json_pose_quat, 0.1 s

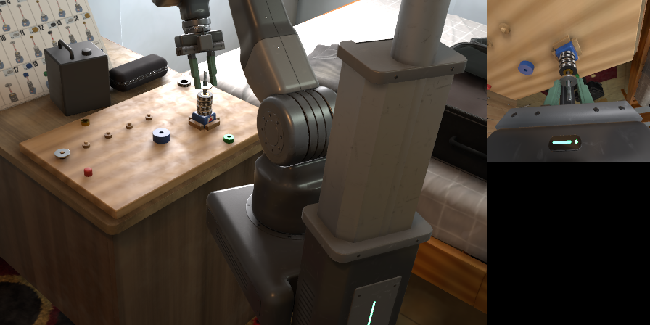R 561 -10 139, -43 -3 -90, 7 -100 0, 31. Base. Camera -689 450 797, 75 -35 -55, -38 -92 6
{"arm": {"position": [0.561, -0.010, 0.139], "rotation": [0.010, 0.975, 0.033, -0.220], "gripper": 0.031}, "base": [0.000, 0.000, 0.000]}

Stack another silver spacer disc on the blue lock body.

{"arm": {"position": [0.561, -0.010, 0.123], "rotation": [0.007, 0.976, 0.033, -0.217], "gripper": 0.000}}
